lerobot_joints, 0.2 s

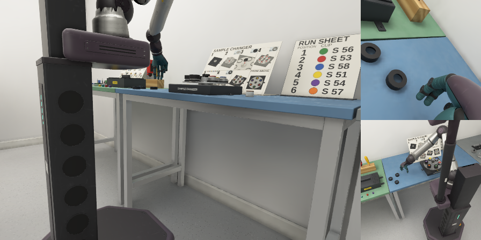R joints -2 47 51 108 80 -31 -97, 449 352 896, -1 0 -100, 80 60 -1, 63, tips 15 8 124, 24 86 126, 6 86 125, -10 40 66, -21 39 59. Torso joints 680. Base. Camera -217 -698 861, 62 77 -17, 78 -62 3
{"j1.pos": -2.2, "j2.pos": 47.4, "j3.pos": 51.3, "j4.pos": 108.3, "j5.pos": 79.5, "j6.pos": -30.8, "j7.pos": -97.1, "grip.pos": 65, "thumb_x.pos": 14.5, "thumb_y.pos": 8.0, "thumb_z.pos": 124.3, "index_x.pos": 24.2, "index_y.pos": 85.9, "index_z.pos": 125.5, "middle_x.pos": 6.0, "middle_y.pos": 85.8, "middle_z.pos": 125.2, "ring_x.pos": -9.9, "ring_y.pos": 39.9, "ring_z.pos": 65.8, "little_x.pos": -21.4, "little_y.pos": 39.0, "little_z.pos": 59.5, "t1.pos": 680.0, "forward.pos": 0.0, "left.pos": 0.0, "turn_left.pos": 0.0}

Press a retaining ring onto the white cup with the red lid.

{"j1.pos": -10.3, "j2.pos": 55.3, "j3.pos": 50.0, "j4.pos": 96.2, "j5.pos": 82.6, "j6.pos": -33.1, "j7.pos": -103.6, "grip.pos": 66, "thumb_x.pos": 14.6, "thumb_y.pos": 8.1, "thumb_z.pos": 124.3, "index_x.pos": 24.2, "index_y.pos": 85.8, "index_z.pos": 125.6, "middle_x.pos": 5.9, "middle_y.pos": 86.4, "middle_z.pos": 125.1, "ring_x.pos": -9.9, "ring_y.pos": 39.8, "ring_z.pos": 65.7, "little_x.pos": -21.3, "little_y.pos": 38.8, "little_z.pos": 59.7, "t1.pos": 679.2, "forward.pos": -0.2, "left.pos": 0.0, "turn_left.pos": 0.0}
